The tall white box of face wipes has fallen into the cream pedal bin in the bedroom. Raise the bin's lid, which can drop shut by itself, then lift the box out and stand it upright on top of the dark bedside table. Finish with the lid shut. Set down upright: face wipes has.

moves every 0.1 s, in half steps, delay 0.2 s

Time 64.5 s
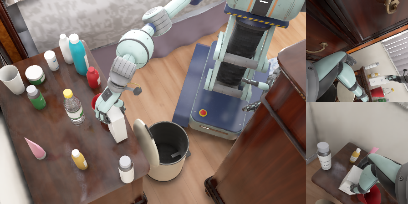C561 R468778388519598495414514451045t515516624i521576626m504577625r487576622e508750479 L600799423400493497499475597096t515512623i521394624m504394625r487393622e707831497

R506504507
hold
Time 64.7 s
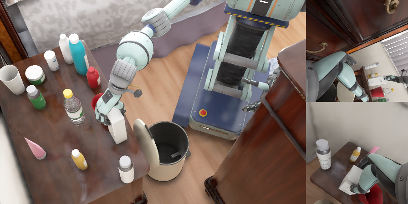C561 R468780387519598495414514451045t515516624i521576626m504577625r487576622e508752479 L600799423400493497499475597096t515512623i521394624m504394625r487393622e707831497

hold
hold
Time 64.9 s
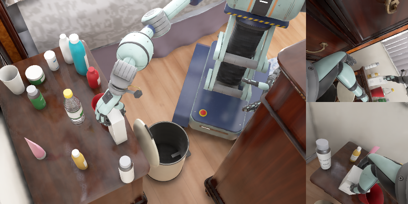C561 R468780387519598495414514451045t515516624i521576626m504577625r487576622e508752479 L600799423400493497499475597096t515512623i521394624m504394625r487393622e707831497

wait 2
R507498509
hold
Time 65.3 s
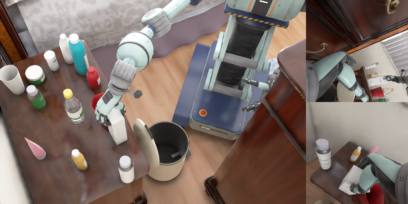C561 R468780387519598495414514451045t515516624i521576626m504577625r487576622e508752479 L600799423400493497499475597096t515512623i521394624m504394625r487393622e707831497

hold
Rt501519496i500489498m501494498
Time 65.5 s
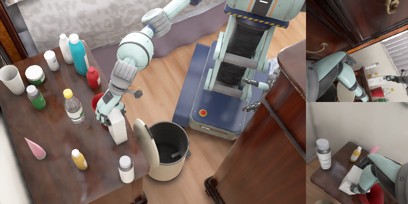C561 R469780387519598495414514451045t515516624i521576626m504577625r487576622e508752479 L600799423400493497499475597096t515512623i521394624m504394625r487393622e707831497

Rt500508499i500495499m500497499r500499500
Rt500499500i500501500m499500500r500501500
Rm500501500
Ri500501500m500501500r500501500
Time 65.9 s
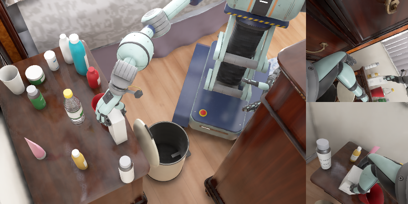C561 R469780387519598495414514451049t515514624i521578626m504578625r487578622e508752479 L600799423400493497499475597096t515512623i521394624m504394625r487393622e707831497

R505500508t500501500i500501500m500501500r500501500
Rt500499500i500502500m500502500r500503500
Rt500495500i500506500m500505500r500506500
Rt500491500i500508500m500508500r500509500
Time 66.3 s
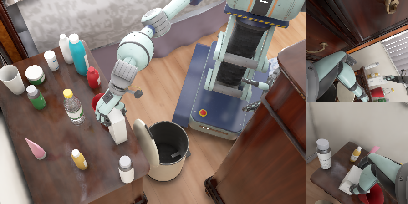C561 R469780387519598495414514451050t515514624i521578626m504578625r487578622e508752479 L600799423400493497499475597096t515512623i521394624m504394625r487393622e707831497

Ri500508500m500508500r500508500
Rt500496500
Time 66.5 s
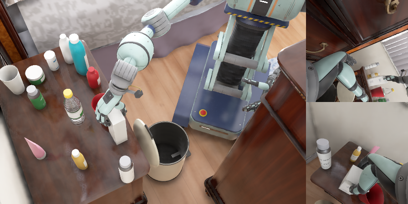C561 R469780388519598495414514451056t515511624i521582626m504582625r487582622e508752479 L600799423400493497499475597096t515512623i521394624m504394625r487393622e707831497

hold
hold
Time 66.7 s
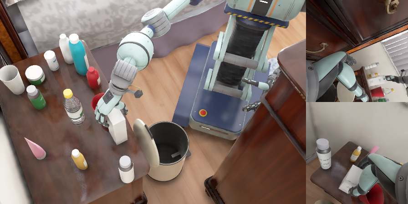C561 R469780388519598495414514451067t515505624i521587626m504588625r487588622e508752479 L600799423400493497499475597096t515512623i521394624m504394625r487393622e707831497

hold
R505480508497500501500
R507460509497500503500
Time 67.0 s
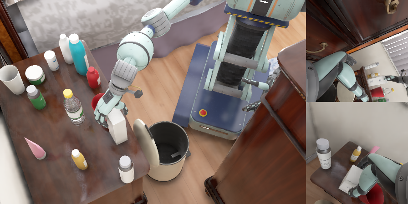C561 R469780388519598495414514451068t515505624i521588626m504588625r487588622e508752479 L600799423400493497499475597096t515512623i521394624m504394625r487393622e707831497

R515436506495500509500
R526428499493500512500e518464487
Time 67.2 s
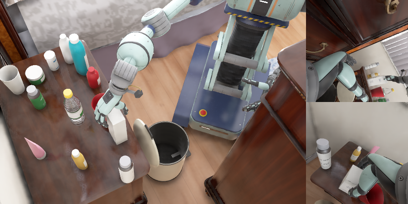C561 R469777388518598494414513451068t515505624i521588626m504588625r487588622e507751480 L600799423400493497499475597096t515512623i521394624m504394625r487393622e707831497

R555438484489500519500
R583462473484500526500
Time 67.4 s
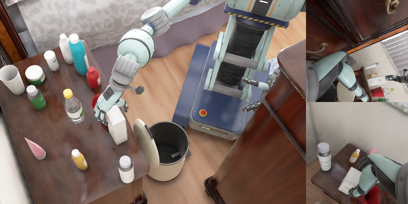C561 R470771387515599492414509451068t515505624i521588626m504588625r487588622e507748480 L600799423400493497499475597096t515512623i521394624m504394625r487393622e707831497

R595488473483498530500
R587502483482498532500
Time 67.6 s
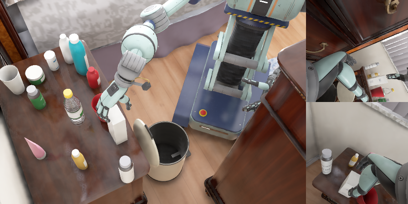C561 R478764384504599486413497451068t515505624i521588626m504588625r487588622e506750481 L600799424400493497499475597096t515512623i521394624m504394625r487393622e707831497

R571518503482498532500
R556534521482498532500
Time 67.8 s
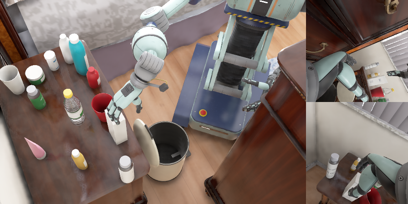C561 R485764382496598482414487450068t515505624i521588626m504588625r487588622e506754481 L600799423400493497499475597096t515512623i521394624m504394625r487393622e707831497

R540550536484496530500
R529560547484496530500
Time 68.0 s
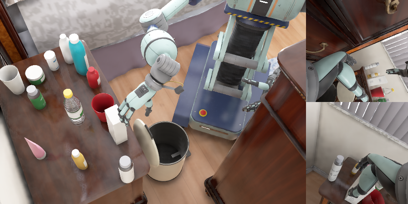C561 R493767382482595473418470452068t515505624i521588626m504588625r487588622e504760484 L600799423400493497499475597096t515512623i521394624m504394625r487393622e707831497

R525564552484496530500
R529568555484494530500
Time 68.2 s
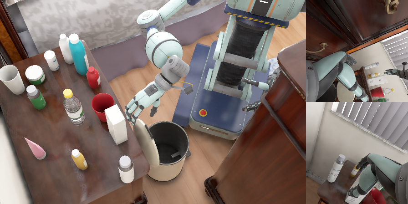C561 R495772385474592469421462452068t515505624i521588626m504588625r487588622e500766490 L600799423400493497499475597096t515512623i521394624m504394625r487393622e707831497

R530576556485492529500e484550548
R532584557488490527500e487546546
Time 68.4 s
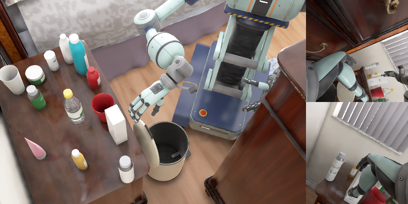C561 R497778390465586463427450454068t515505624i521588626m504588625r487588622e498771496 L600799423400493497499475597096t515512623i521394624m504394625r487393622e707831497

R531590554492490521500e494544540
R532594550497488514500e499546536
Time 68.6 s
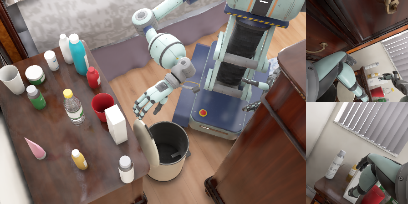C561 R501788397456578456436438454068t515505624i521588626m504588625r487588622e495776502 L600799423400493497499475597096t515512623i521394624m504394625r487393622e707831497

R530594545502486507500e501538532
R529594543506484502500e502534529
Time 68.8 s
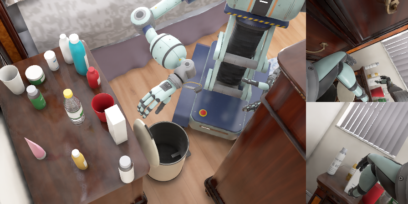C561 R504798402453575453441434453068t515505624i521588626m504588625r487588622e495780507 L600799423400493497499475597096t515512623i521394624m504394625r487393622e707831497

R528594538510484497500e502528524
R529598536513484494500e502526524
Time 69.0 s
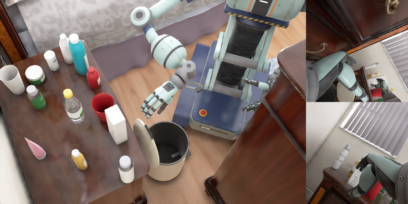C561 R507808406455575452445434448068t515505624i521588626m504588625r487588622e494783511 L600799423400493497499475597096t515512623i521394624m504394625r487393622e707831497

R528594534514484492500e506526519
R525594531514484490500e505522517
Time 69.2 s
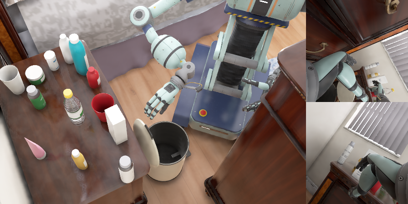C561 R510816409458577453447437444068t515505624i521588626m504588625r487588622e494786514 L600799423400493497499475597096t515512623i521394624m504394625r487393622e707831497

R506590519518486487500
R485580505520488486500
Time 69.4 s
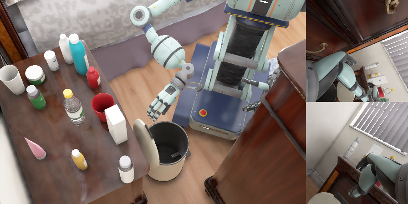C561 R513829413465582455449442436068t515505624i521588626m504588625r487588622e494788517 L600799423400493497499475597096t515512623i521394624m504394625r487393622e707831497

R472558494518492487500
R472532490512496492500
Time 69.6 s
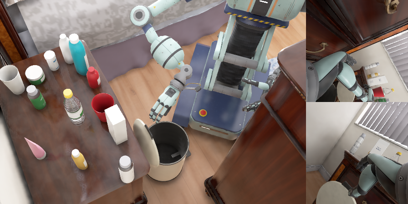C561 R512838414470586459449450430068t515505624i521588626m504588625r487588622e494788519 L600799423400493497499475597096t515512623i521394624m504394625r487393622e707831497

R482510491506500496500
R492502497
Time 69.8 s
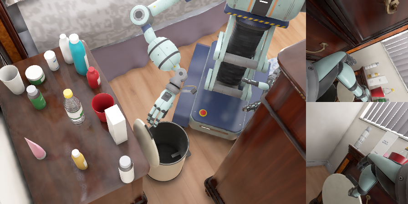C561 R509842413474589463449455427068t515505624i521588626m504588625r487588622e493788519 L600799423400493497499475597096t515512623i521394624m504394625r487393622e707831497

hold
hold
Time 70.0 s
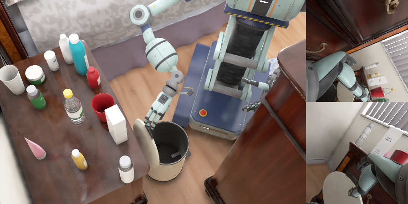C561 R508842412475590464448456427068t515505624i521588626m504588625r487588622e493788518 L600799423400493497499475597096t515512623i521394624m504394625r487393622e707831497

R494516500
R489534496
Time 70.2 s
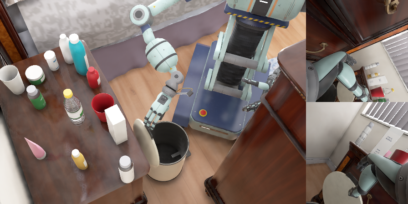C561 R508842412475590464448456427068t515505624i521588626m504588625r487588622e493788518 L600799423400493497499475597096t515512623i521394624m504394625r487393622e707831497

R485552494e518520481
R489556496e520522480
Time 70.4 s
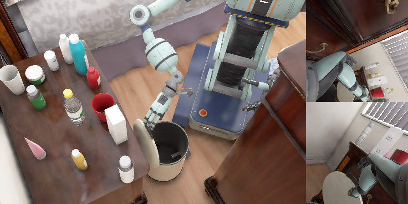C561 R507846411474590464448456427068t515505624i521588626m504588625r487588622e494789518 L600799423400493497499475597096t515512623i521394624m504394625r487393622e707831497

R514544509
R546528526
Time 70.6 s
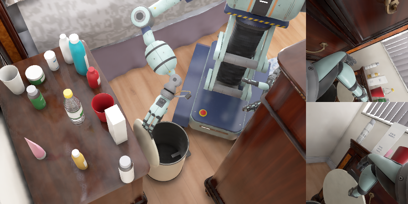C561 R506851411474590464448456427068t515505624i521588626m504588625r487588622e496791517 L600799423400493497499475597096t515512623i521394624m504394625r487393622e707831497

R567518533498498499500
R570520535
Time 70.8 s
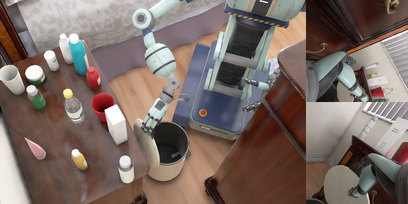C561 R510855413475590464448456427068t515505624i521589626m504588625r487588622e497793517 L600799423400493497499475597096t515512623i521394624m504394625r487393622e707831497

R577532528495492502500e525534490
R581544524490484505500e532540488
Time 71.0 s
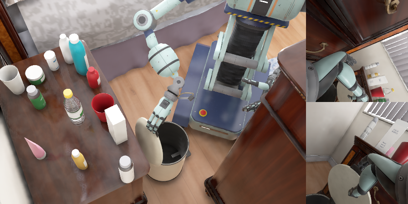C561 R517857416475590463449456427068t515505624i521589626m504588625r487588622e499796518 L600799424400493497499475597096t515512623i521394624m504394625r487393622e707831497

R582556522487480506500e537546492
R579562523487478506500e540548496
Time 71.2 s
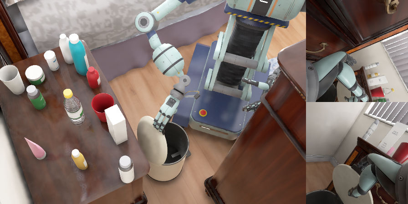C561 R525862418476588459453452426068t515505624i521589626m504588625r487588622e501800518 L600799423400493497499475597096t515512623i521394624m504394625r487393622e707831497

R573570527485478505500e542548501
R565574531485476505500e544546503
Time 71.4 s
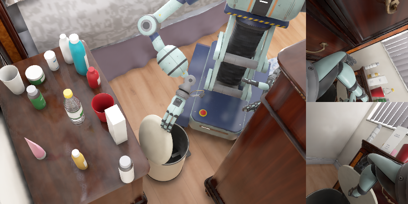C561 R531867419477586455458449425068t515505624i521588626m504588625r487588622e505805518 L600799423400493497499475597096t515512623i521394624m504394625r487393622e707831497

R557580530485476505500e546544502
R551584530485476505500e550544497
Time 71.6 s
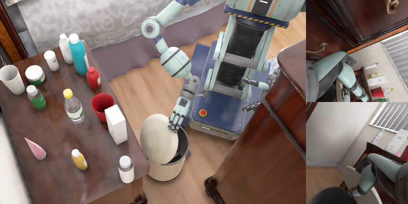C561 R539874422479583448465444425068t515505624i521588626m504588625r487588622e509809519 L600799423400493497499475597096t515512623i521394624m504394625r487393622e707831497

R545586527483476505500e555544490
R538584523485478505500
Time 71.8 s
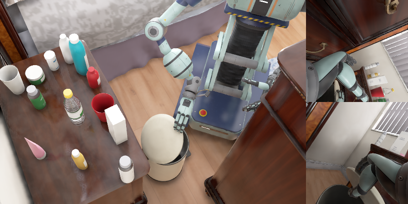C561 R546885425483579441475439425068t515505624i521588626m504588625r487588622e513814520 L600799423400493497499475597096t515512623i521394624m504394625r487393622e707831497

R530580517488480504500
R522572515488482504500
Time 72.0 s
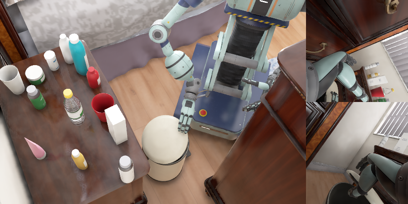C561 R549892427486576436481435427068t515505624i521588626m504588625r487588622e519818519 L600799423400493497499475597096t515512623i521394624m504394625r487393622e707831497

R517568513490484505500
R517560513492488504500
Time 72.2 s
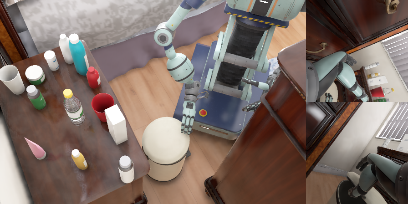C561 R552900428489573432487432428068t515505624i521588626m504588625r487588622e525822518 L600799423400493497499475597096t515512623i521394624m504394625r487393622e707831497

R518540521496494500500
R524520528500498500500
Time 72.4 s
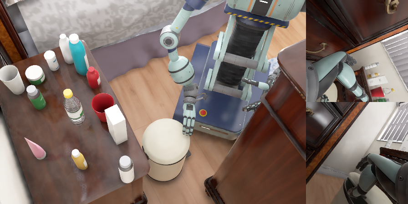C561 R554907429492570429492429430068t515505624i521588626m504588625r487588622e532825517 L600799423400493497499475597096t515512623i521394624m504394625r487393622e707831497

R531490507506500500500
R536464473513500500500
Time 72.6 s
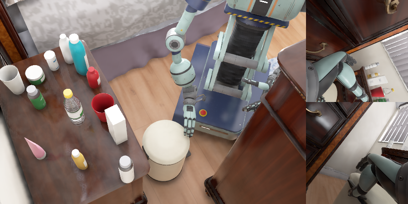C561 R557911432494569428493428431068t515505624i521588626m504588625r487588622e535827517 L600799423400493497499475597096t515512623i521394624m504394625r487393622e707831497

R534450442518500498500e475476465
R533450429518498498500e483474453
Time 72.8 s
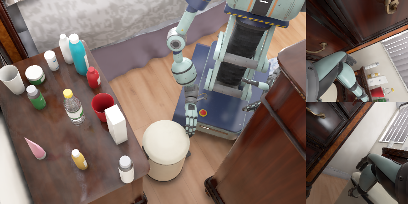C561 R560910431493571430493430429068t515505624i521588626m504588625r487588622e533826517 L600799424400493497499475597096t515512623i521394624m504394625r487393622e707831497

R526456435515498499500
R519468454511500500500
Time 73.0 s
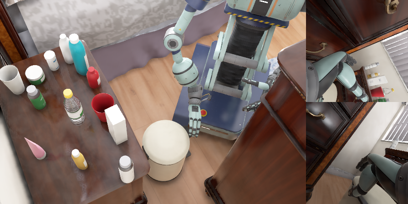C561 R563905425494576435492435425068t515505624i521588626m504588625r487588622e530823513 L600799423400493497499475597096t515512623i521394624m504394625r487393622e707831497

R510482478
R505492493501500498500
